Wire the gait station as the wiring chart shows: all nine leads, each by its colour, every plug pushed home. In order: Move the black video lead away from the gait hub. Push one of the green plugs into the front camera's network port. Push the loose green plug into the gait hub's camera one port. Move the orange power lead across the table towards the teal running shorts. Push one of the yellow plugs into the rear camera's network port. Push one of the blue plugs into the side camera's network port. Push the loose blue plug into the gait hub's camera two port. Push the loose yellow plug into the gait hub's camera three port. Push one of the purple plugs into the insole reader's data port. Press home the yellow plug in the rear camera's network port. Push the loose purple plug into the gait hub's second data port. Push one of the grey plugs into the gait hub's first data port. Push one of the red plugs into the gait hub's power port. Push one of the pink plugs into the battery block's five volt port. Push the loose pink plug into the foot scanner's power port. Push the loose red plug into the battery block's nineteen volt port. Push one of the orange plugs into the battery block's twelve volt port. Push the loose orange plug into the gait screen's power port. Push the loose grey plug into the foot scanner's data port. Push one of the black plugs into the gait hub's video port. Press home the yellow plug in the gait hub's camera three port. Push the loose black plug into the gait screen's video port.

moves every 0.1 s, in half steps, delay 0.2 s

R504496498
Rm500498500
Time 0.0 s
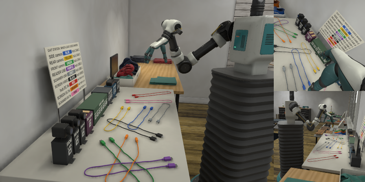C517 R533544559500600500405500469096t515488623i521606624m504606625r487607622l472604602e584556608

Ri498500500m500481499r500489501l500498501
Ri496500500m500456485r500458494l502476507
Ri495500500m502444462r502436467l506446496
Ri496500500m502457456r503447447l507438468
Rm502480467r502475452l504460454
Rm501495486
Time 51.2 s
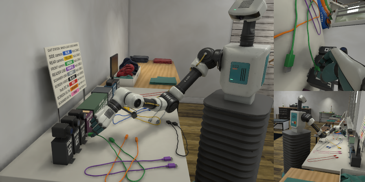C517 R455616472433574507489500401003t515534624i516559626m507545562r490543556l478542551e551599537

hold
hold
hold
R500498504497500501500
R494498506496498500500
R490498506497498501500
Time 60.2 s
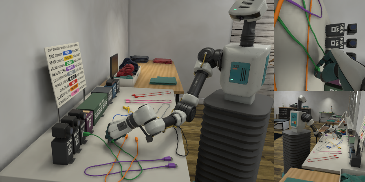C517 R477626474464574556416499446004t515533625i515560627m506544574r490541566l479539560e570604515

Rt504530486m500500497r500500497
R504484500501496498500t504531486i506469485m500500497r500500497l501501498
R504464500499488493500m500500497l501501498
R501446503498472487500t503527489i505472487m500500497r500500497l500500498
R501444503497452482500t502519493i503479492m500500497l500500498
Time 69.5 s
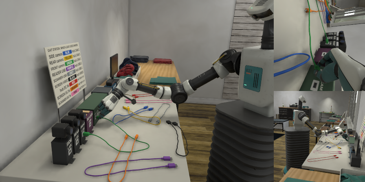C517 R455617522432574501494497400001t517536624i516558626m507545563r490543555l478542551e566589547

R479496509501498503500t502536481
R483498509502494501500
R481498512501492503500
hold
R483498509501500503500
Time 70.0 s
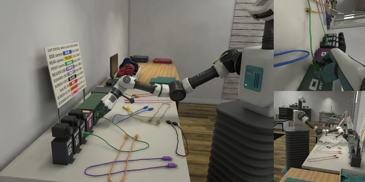C517 R453617523433574497501496400000t519537623i516560626m507545563r490543555l478542551e562584546

hold
hold
R500496504
R513494501
R514494499
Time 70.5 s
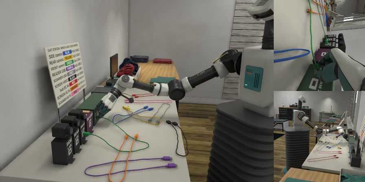C517 R453616523433574496502496400000t519538623i516561626m507545563r490543555l478542551e561583546

hold
hold
hold
hold
hold
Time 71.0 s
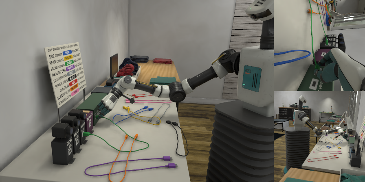C517 R454616523432573497501496400000t516537623i515560626m507545563r490543555l478542551e564586549

hold
R507494499t503527488i506469486
R506494497t501510497i502489497
Rt500499500i500501500
R505492499t500497500i500503500
R507490499t500496499i499505499
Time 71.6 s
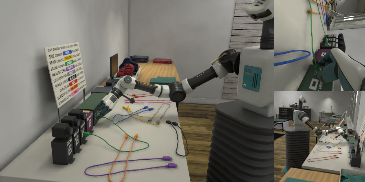C517 R454616523432573497501496400001t516537623i515561626m507545563r490543555l478542551e564586549

R510486499t500484500i500515499m500498503r500498504l500498504
R519476499t499484501i499513499m500499504r500499503l500499503
R531462499500498500500t499488501i500508500m500499508r500498507l501498506
R548450497i500501500m500499507r500499504l501500503
R559446494500502500500m500500506l500500503
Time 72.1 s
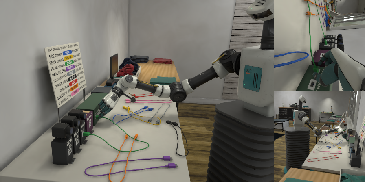C517 R456614523432573497501496400020t516524624i515574626m507544565r490542558l478541553e566587550

R560454493i500499500m499500504r500500502l500500502
R548468493500500500500r500500502
R526484494r500500502
Rr500500502l501500501
Rr500500502
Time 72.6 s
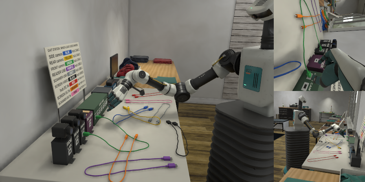C517 R469603522431573497500497400025t515519624i515575626m506543574r490541563l478540558e574591561

hold
Rl500499501
hold
R503494499
R504494498
hold
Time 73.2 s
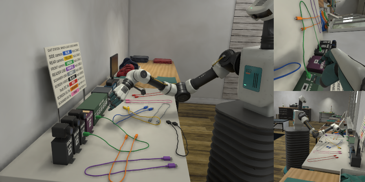C517 R470603522432573497501496400025t515519624i515575626m506543574r490541566l479539560e574591562

hold
R503496499
hold
Rt500499500i500501500
Rt500493501i500509501
Rt500482502i500520501
Rt500474499i500523499
Rt500476498i500522497
Rt500485497
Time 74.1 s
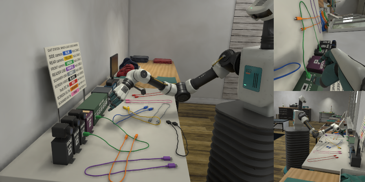C517 R470602522432573497501496400037t515512626i515584627m506543574r490541566l478539560e574591562

hold
hold
hold
hold
R497500482498508492500t500514502i500486502
R491504463494520483500t500516500i500483499
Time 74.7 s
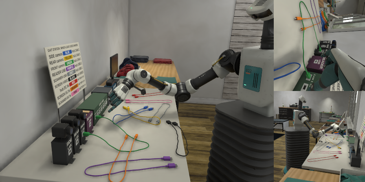C517 R470602522432573497501496400072t515488623i515606624m506543574r490541566l478539560e574591562

R488504456488534472500t500515499i500485497
R487502463481546464500t500509493i500488487
R487500467479552460500t500511487i501488484
R488500468478552462500t501510485i502489487
R487504463478546469500t501512488i502490494
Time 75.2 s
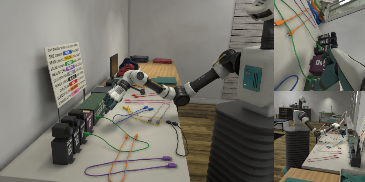C517 R468605514451587504472489405041t515507621i515583617m506543574r490541566l478539560e570593548

R489506459482536478500t501512494i501491499
R494502471490520490500i501488500
Rt501510499i500495500
R503496499i501495500
Rt501505500i501497500
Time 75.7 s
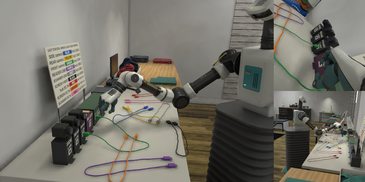C517 R465607505471596503442485420014t517525607i517566608m506543574r490541566l478539560e565591534

R503496499500500500500t500499500i500497499
Rt500503498i501491496m501500498r500500498l500500498
Rt500502500i500499500m500501500r500499500l501500500 B500501502
Rt500505498i501494498m500501499r500500499l501500499 B501507511
Rt502512495i502491496m500500498r500500498l500501498 B502518527
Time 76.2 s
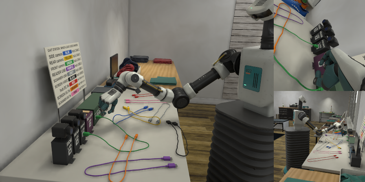C517 R465607505471596502442485420005t517531606i518559606m506543573r490540565l478539559e565591534

Rt500500501i499502501m500500501r500500501l500500501 B503529544
Rt500497502 B504538557
Rl500500502 B504542564
B504542564
Ri500501500 B504537557
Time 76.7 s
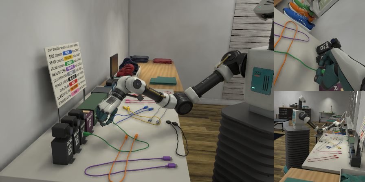C517 R469607466471596498454485413004t518533606i518561607m506544574r490540566l479539559e564591512

B503529545
B502518529
B501507512
hold
hold
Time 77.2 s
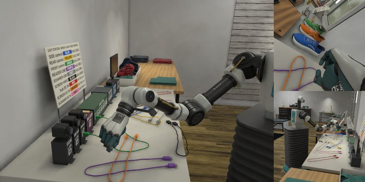C517 R482606421472596494469485406006t518532606i518562608m506544574r490540566l478539560e568591479

hold
hold
R505502471501516494500
R501510450501532487500
R500514443500548479500
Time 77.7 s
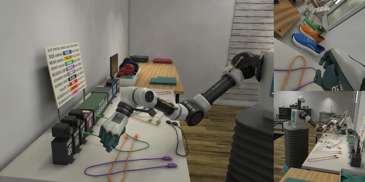C517 R481607421473596495464485408006t518532606i518562608m506544574r490540566l478539560e568591477

R500514452499558474500
R500518459497562473500
R499524465497560477500
R501532478497546485500
R501534489498526492500
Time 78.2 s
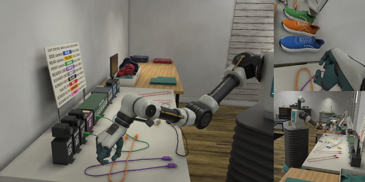C517 R481612409493600501426496433006t518532606i518562608m506544574r490540566l478539560e570586461

R502524497499512497500
hold
R504496500500500500500
R504496500
hold
hold
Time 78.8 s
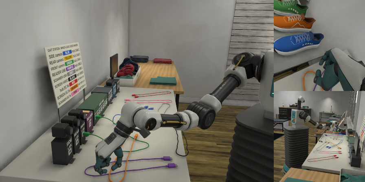C517 R481619407500600500416500446006t518532606i518562608m506544574r490540566l478539560e572584456

hold
R504506498
R505520496
R505532496
R504536498
R503534499
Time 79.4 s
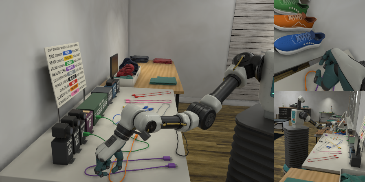C517 R481623406500600500416500446006t518532606i518562608m506544574r490540566l478539560e572584456

R503528499
R504518500
R503510502
hold
hold
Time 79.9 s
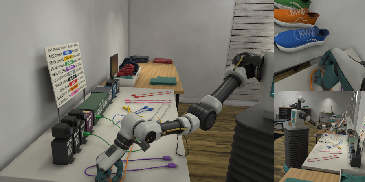C517 R482630406500600500416500446006t518532606i518562607m506544574r490540566l478539560e573585456

hold
R503498499
hold
R503500499i499501501
hold
R504502500i499502501
hold
Rt500499500
hold
Ri499502502
hold
Ri499503502
Rt500505500i500496501
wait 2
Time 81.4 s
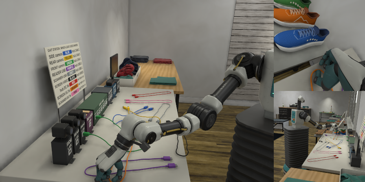C517 R481630406499600500416499446007t518531606i518562607m506544574r490540566l478539560e573585456

Ri501495500
Rt500502500i501495500
Rt500497500
Ri500496500
Ri500496500
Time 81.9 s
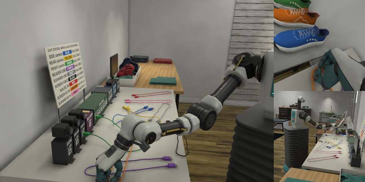C517 R481630406499600500416499446000t517536606i519555607m506544574r490540566l478539560e573585456

hold
Ri500497500
Ri500497500
R503502502i500497500
R503504502t500501500i500500501
Rt500504499i500498499m500500499r500500499l501500499
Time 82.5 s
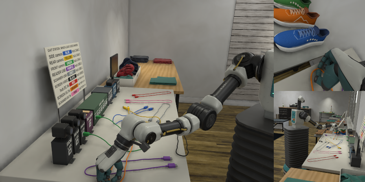C517 R481631406499600500416499446000t517533606i519550607m506543574r490540566l478539560e573585456

Rt501507498i501496498m500500497r500500497l501500497
Rt501507497i501495497
Rt500507497m500500497r500500497
R506502501i501494497m500500497r500500497l500500498
Rm500500497l500500498
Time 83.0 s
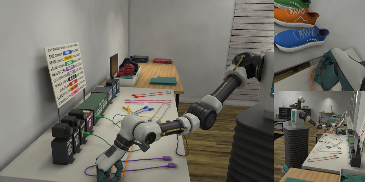C517 R481631406499600500416499446000t518535606i520549606m506544571r490540563l479539557e573585456

Rm500500497r500500497l500500498
Rm500500497r500500497l501501498
Rt500507497m500500497l501501498
Rm500500497r500501497l500501498
R504488500m500500497l500500498
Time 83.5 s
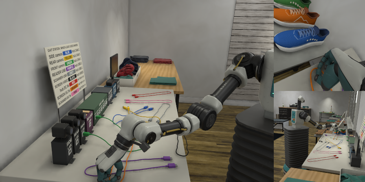C517 R481631406499600500416499446000t518535606i520549607m506544566r490540559l479540554e573585456

R505460499500498500500m500501498l500501498
R504430493501496503500m500501498r500501499
R504414489501496503500l500501499
R506412485501494503500r499502499
R506410485501494505500
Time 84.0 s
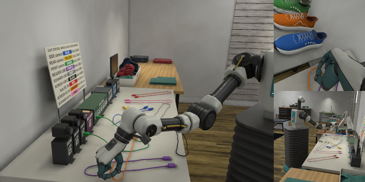C517 R482620405499600500417499445000t518535606i520549607m506545563r490541557l479541551e572584455

R506410485501494505500
R506412485500494504500
R506410485500492504500
R506412485500492504500
R506410485500494504500
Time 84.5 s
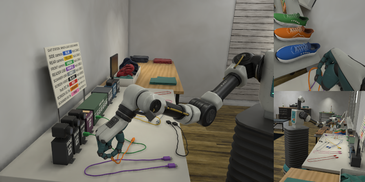C517 R482599401494600501420496441000t518535606i520549607m506545563r490542556l478542551e571579452

R507410488499494506500
R507412492499494506500
R506410494499494506500
R506410494497494505500
R506412497497494505500
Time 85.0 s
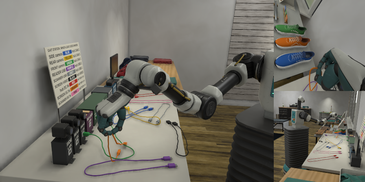C517 R483576398489599499424491436000t518535606i520549607m506545563r490542556l478542551e568569447

R505412499499494506500
R505410499499494506500
R506410497499492506500t500507497
R506410497498492508500
R506410497496494507500
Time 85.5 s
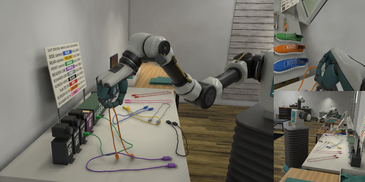C517 R483554397484599497428486432000t518536606i520549607m506545563r490542556l478542551e565557444

R506410497495494509500i501494496
R506414497494494510500
R507420499495496509500
R505430499497496505500
R505442499
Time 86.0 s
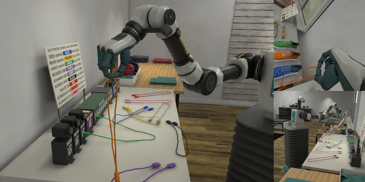C517 R484532396477597492434478428000t518536607i521549607m506545563r490542556l478542551e563544443

R505462499
hold
hold
hold
hold
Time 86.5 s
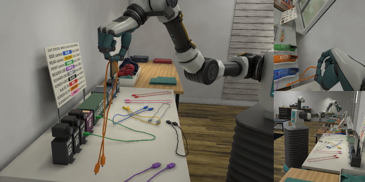C517 R484522396476597491435477428000t518536607i521549607m506545563r490542556l478542551e563534442

hold
hold
hold
hold
hold
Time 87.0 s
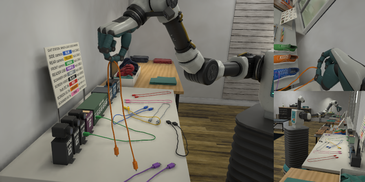C517 R484522396476597491435477428000t518536607i521549607m506545563r490542556l478542551e563534442

hold
hold
hold
hold
hold
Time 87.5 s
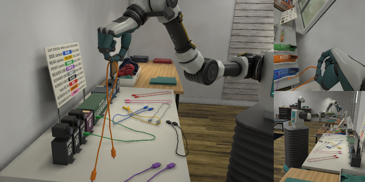C517 R484522396476597491435477428000t518536607i521549607m506545563r490542556l478542551e563534442

hold
hold
hold
hold
hold
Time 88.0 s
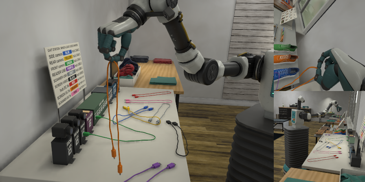C517 R484522396476597491435477428000t518536607i521549607m506545563r490542556l478542551e563534442

hold
hold
hold
hold
hold
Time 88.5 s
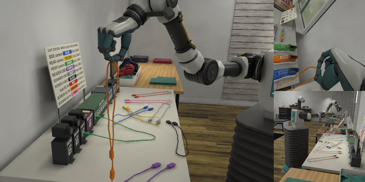C517 R484522396476597491435477428000t518536607i521549607m506545563r490542556l478542551e563534442

hold
hold
hold
hold
hold
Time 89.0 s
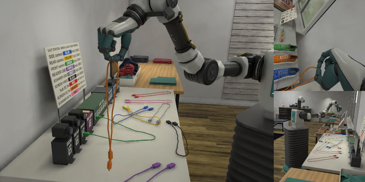C517 R484522396476597491435477428000t518536607i521549607m506545563r490542556l478542551e563534442

hold
hold
hold
hold
hold
